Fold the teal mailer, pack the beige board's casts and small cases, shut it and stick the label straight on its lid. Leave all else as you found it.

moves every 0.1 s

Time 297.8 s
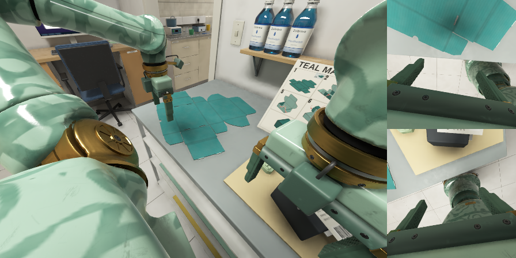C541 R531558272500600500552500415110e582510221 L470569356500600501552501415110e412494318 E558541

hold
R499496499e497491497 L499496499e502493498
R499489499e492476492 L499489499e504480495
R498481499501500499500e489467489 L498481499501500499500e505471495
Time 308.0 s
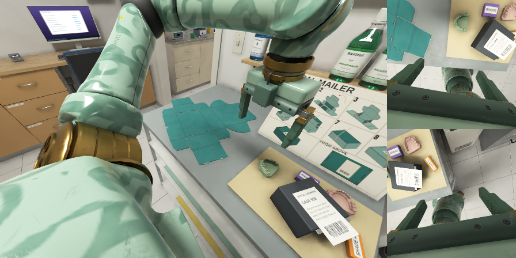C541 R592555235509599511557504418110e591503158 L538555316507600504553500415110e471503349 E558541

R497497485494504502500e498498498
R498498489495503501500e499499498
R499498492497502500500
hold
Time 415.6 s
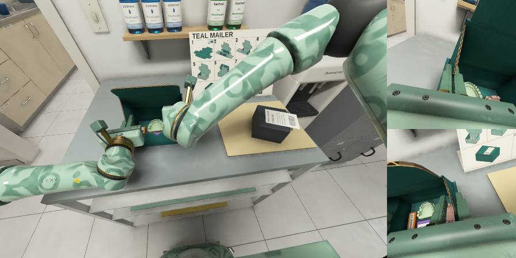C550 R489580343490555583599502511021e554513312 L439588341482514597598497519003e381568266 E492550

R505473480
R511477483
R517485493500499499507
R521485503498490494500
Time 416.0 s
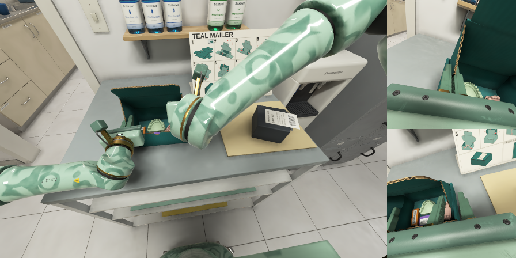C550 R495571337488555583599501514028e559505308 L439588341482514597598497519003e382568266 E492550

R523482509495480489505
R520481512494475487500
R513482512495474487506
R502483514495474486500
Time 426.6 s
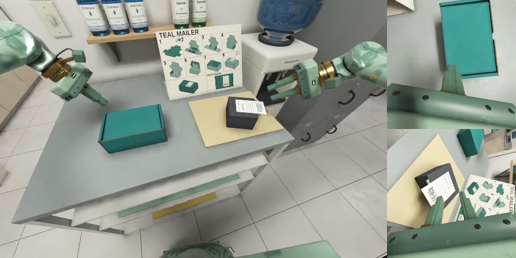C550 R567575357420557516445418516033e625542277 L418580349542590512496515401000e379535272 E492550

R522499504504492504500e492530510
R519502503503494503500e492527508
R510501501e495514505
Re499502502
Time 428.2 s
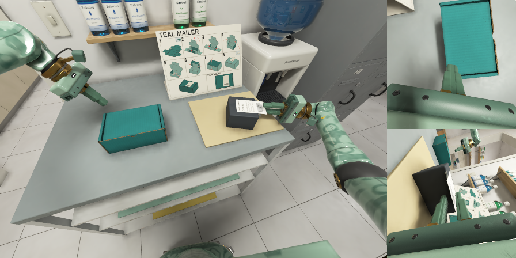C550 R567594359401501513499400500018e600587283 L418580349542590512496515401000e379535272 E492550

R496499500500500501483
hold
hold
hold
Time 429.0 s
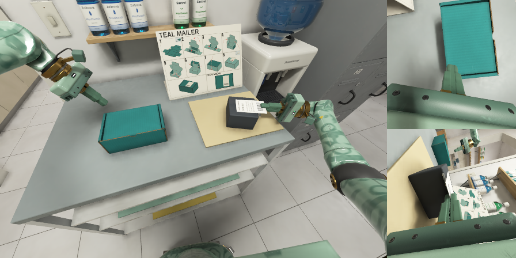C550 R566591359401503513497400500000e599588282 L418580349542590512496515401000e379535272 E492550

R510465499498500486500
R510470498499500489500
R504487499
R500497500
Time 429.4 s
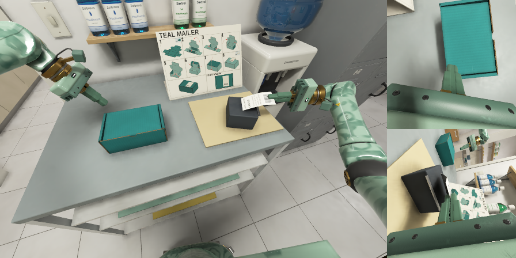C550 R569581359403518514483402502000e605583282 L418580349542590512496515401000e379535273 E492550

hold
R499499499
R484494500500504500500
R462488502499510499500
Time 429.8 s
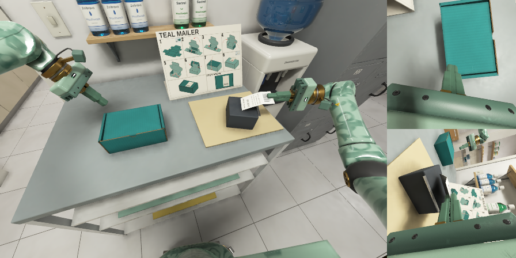C550 R566580359403518516483402503000e604585281 L418580349542590512496515401000e379535272 E492550

R449484502499513498500
R447483502500514498500
R448483502500514498500
R448484501499514498500 L500500499
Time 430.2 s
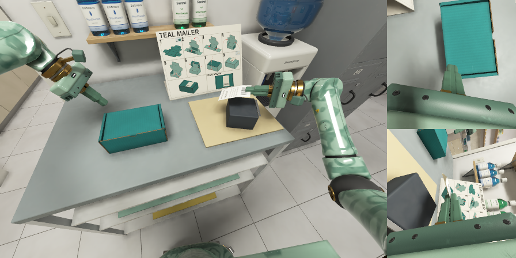C550 R543573361409521535480402508000e597594277 L418580349542590512496515401000e379535272 E492550

R447486498499514498500e477515501
R446488496499514498500e472515503
R446490495499514499500e468513505 L500499499
R446490494499514499500e462512507
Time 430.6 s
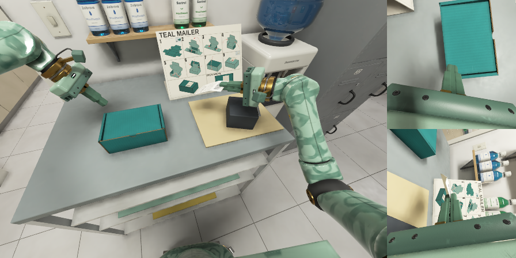C550 R519568360419524553480403514000e586600278 L418580349542590512496515401000e379535272 E492550

R447493492499514498500e455512507
R448495490499514498500e447511504 L499499499
R449497488499514498500e441511498
R450500485499514498500e439509491 L500499499
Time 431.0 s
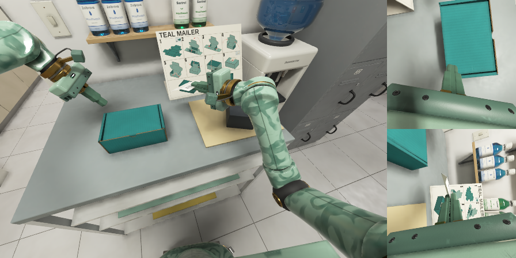C550 R495566355432527568481404520000e563605280 L418580349542590512496515401000e379535272 E492550

R450503483499514499500e439507484
R451503482499514499500e440503480 L500500499500499500500
R452505480499514498500e446499480
R453507478498514498500e461494489
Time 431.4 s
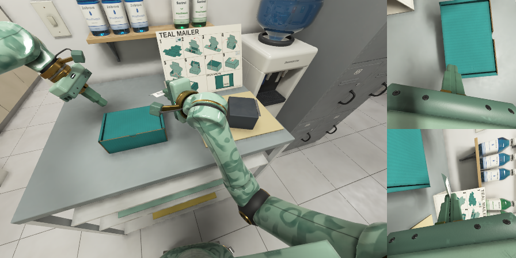C550 R473569348448530580484405526000e537606272 L418580349542590512496515401000e379535272 E492550

R454508477498513499500e474489502 L510500501
R455509476499513499500e477485509 L524501504
R457511476499513499500e474482509 L531503506
R471507484499509499500e480487505 L532504506
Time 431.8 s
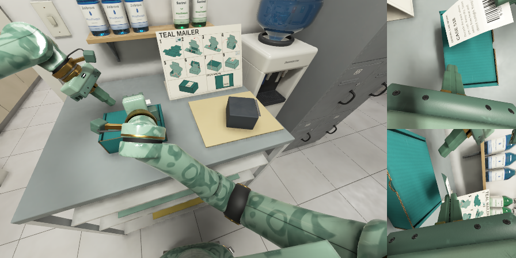C550 R452573337466533588488405530000e525600274 L426581351542590512496515401000e382535275 E492550

R490502493e491495501 L522503504
Re499500500
L502499500
L500499499
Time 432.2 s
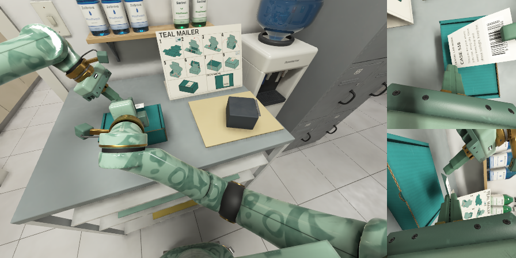C550 R450574336469533589489406531000e523599274 L432582352542590512496515401000e384535277 E492550

hold
R500500500e505495512
Re512488527
Re515483534
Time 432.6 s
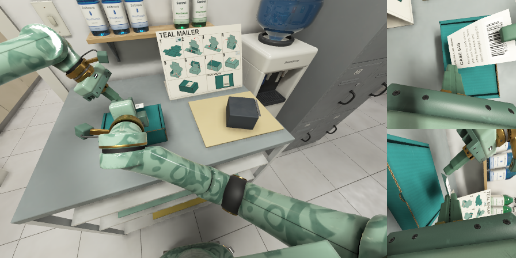C550 R450574336469533589489406531000e525597280 L432582352542590512496515401000e384535277 E492550

Re515479535
Re513475534
R500499499e512472532
Re510469530
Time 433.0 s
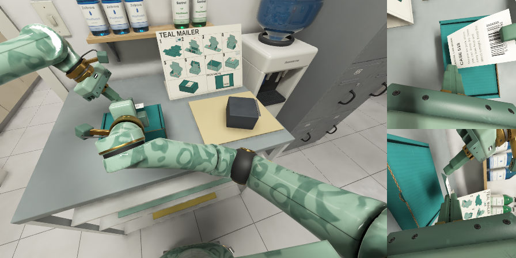C550 R450574336469533589489406531000e531586295 L432582352542590512496515401000e384535277 E492550

R500500499e508466527
Re505475518
hold
hold
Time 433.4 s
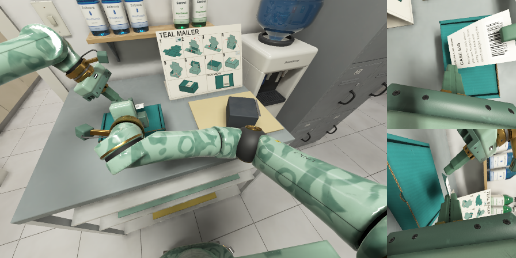C550 R450574336469533589489406531000e534576302 L432582352542590512496515401000e384535277 E492550

R500499500
hold
R498500498500501500500 L502500500
R489502493500504500500 L508502501
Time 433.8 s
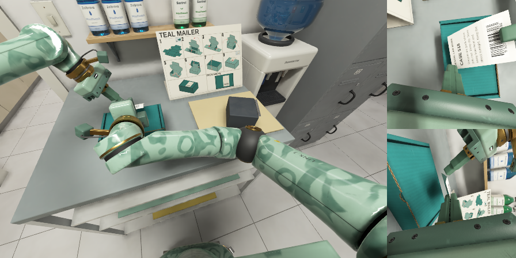C550 R449574335469534589489406532000e533576302 L432582352542590512496515401000e384535277 E492550

R482505489501505500500 L514505502
R487510491506503502500 L512509502
R496514497511501504500 L508510502
R501516500513500504500 L505506501
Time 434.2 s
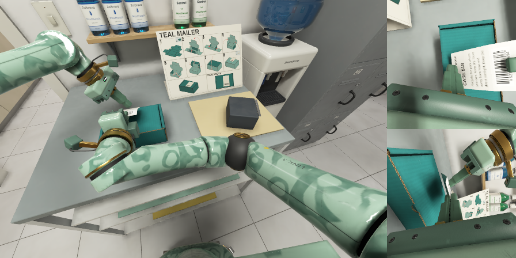C550 R444578333473525593493403524000e527578298 L437585353542590512496515401000e387537280 E492550

R501516499513500504500
R500516499512500503500e503502500
R500516499509500502500
R500514499500500500500
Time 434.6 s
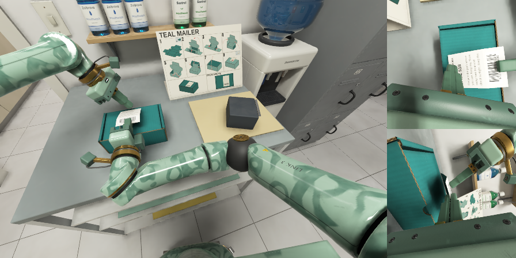C550 R444586333473507596498400506000e529580298 L437586353542590512496515401000e387538280 E492550

R500511499491500498500 L500502499
R501508498486500496500 L500511499
R501506498485499495500 L500519499
R500503499491499497500 L501516500
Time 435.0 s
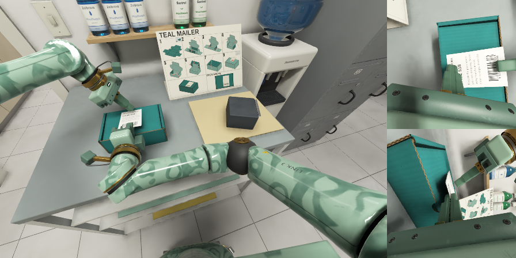C550 R444590332473525593493403524000e529581297 L437591353542590512496515401000e387540280 E492550

R500501499497500499500 L500510500
L500506500
hold
hold
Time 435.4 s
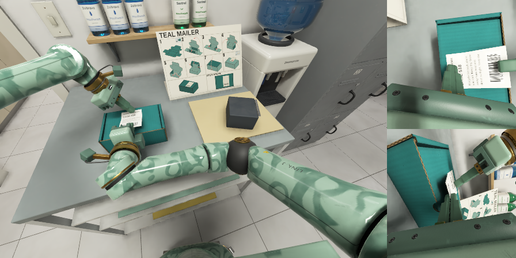C550 R444590333473528592492404527000e529581297 L437592353543590512496515401000e387541280 E492550

hold
L500504500
hold
L500503500
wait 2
R501499499500500501511
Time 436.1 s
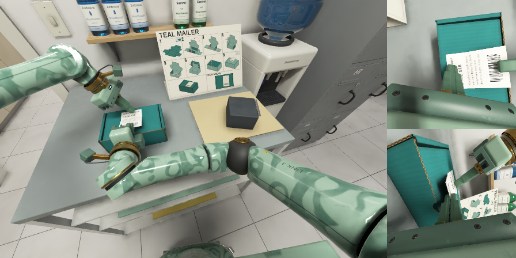C550 R444590332473528592492404527000e529581297 L437592353542590512496515401000e387541280 E492550

hold
hold
hold
R501499497
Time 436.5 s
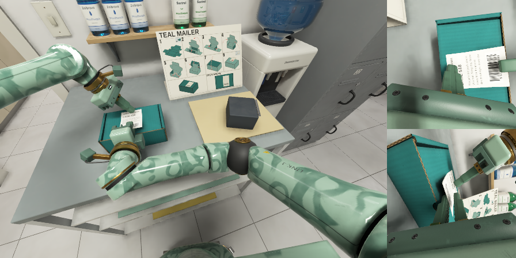C550 R444590332473528592493404527011e529582297 L437592353542590512496515401000e387541280 E492550

R503496488
R505494482500501500503e499507494
R504495488
hold
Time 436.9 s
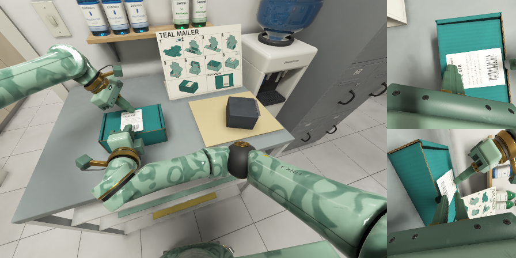C550 R446589327474528592493404527014e529584295 L437592353542590512496515401000e387541280 E492550

hold
R500500500
hold
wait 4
R499501500
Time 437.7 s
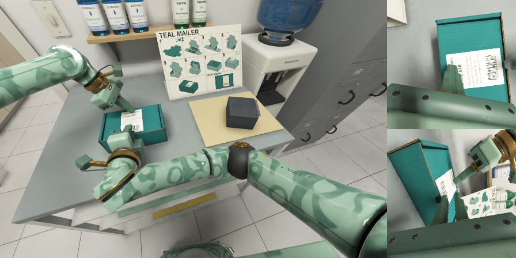C550 R446589327474528592493404527014e529584295 L437592353542590512496515401000e387541280 E492550

hold
hold
R502499500500500500505 L500502500
R515492495 L501498498
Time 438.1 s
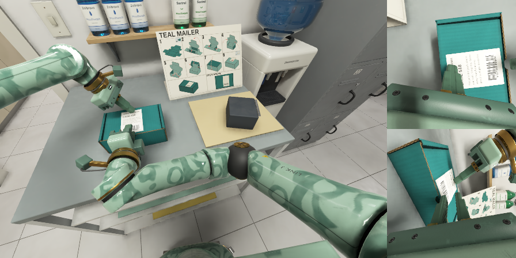C550 R447588326474528592493404527019e529584295 L437592353542590512496515401000e387541280 E492550

R530484490500500500513 L502495494
R537480495 L507494480
R538479503501500500513e529503508 L509497468
R538480507e530499509 L506504476
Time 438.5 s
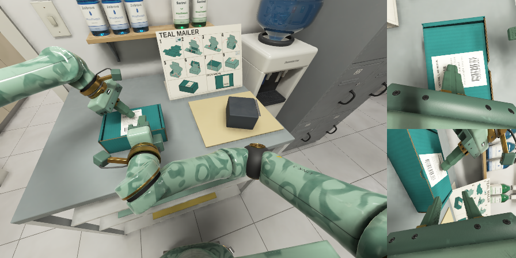C550 R463580325473527592493404526044e540588297 L440591344542590513497515401000e382540275 E492550

R539480509500501499511e530499507 L503508490
R539480509
R536481508
R522488505 L501497497
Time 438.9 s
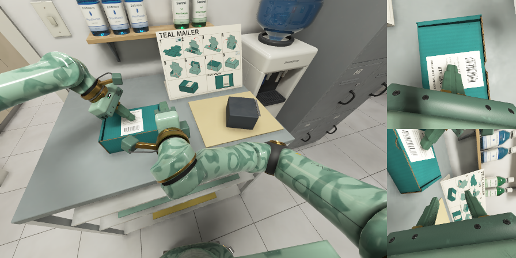C550 R478572329474528592492404527055e553588299 L440592343542590512497515401000e381541274 E492550

R508496502 L502493493
L505493480
L508497469
L506504476
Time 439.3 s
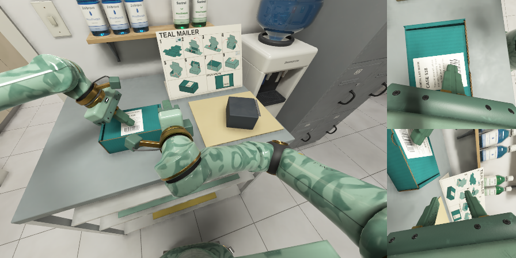C550 R479572329474528592492404526055e555588299 L443591334542590513497515401000e377539270 E492550

L503509490
R500500500 L501507498
L498500499500501500510
L489489498500501500509
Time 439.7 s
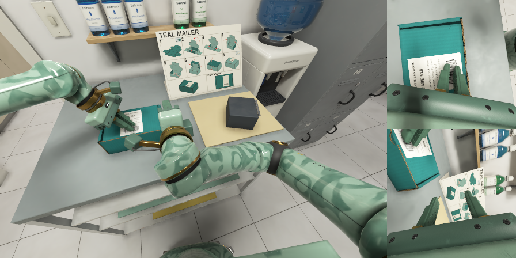C550 R479572329474528593492404527055e554588299 L442593332542590512496515401010e376540268 E492550

L478478496500500500509
L469478495
L463484494500500500519e487492480
L459487494e488493480
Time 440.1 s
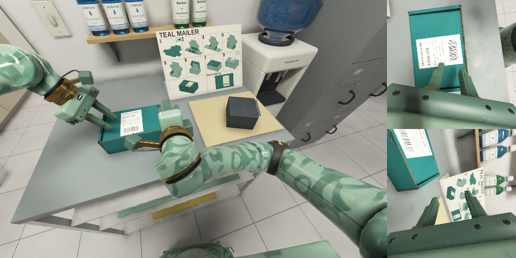C550 R479571329474528592492404527055e554588299 L428584330542590512496515401032e371537261 E492550

L458488494500500500512e489496479
L459487493
L460488493500500501512
L459488494
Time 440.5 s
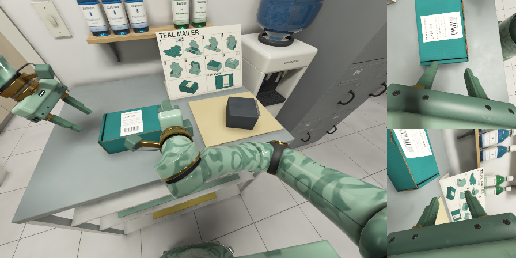C550 R479572329474528593492404527055e555588299 L409579327542590513496516401056e366536252 E492550

L462488495
L477493496
L493498498
hold
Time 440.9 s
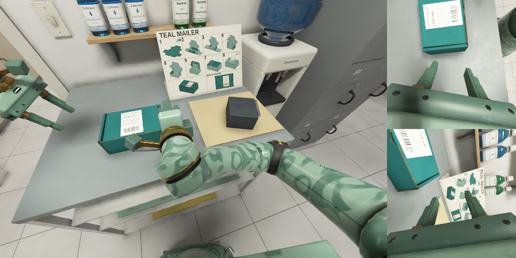C550 R479572329474528593492404527055e555588299 L401576326542590512496516401056e365535248 E492550

hold
hold
hold
hold
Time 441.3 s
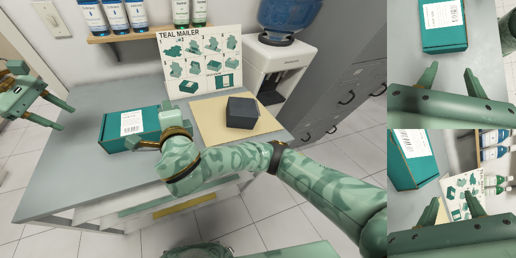C550 R479572329474528593492404527055e555588299 L401576326542590512496515401056e365535248 E492550

hold
hold
hold
hold
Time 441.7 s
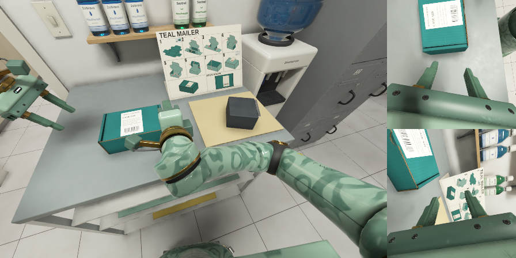C550 R479572329474528593492404527055e555588299 L401576326542590512496515401056e365535248 E492550

done
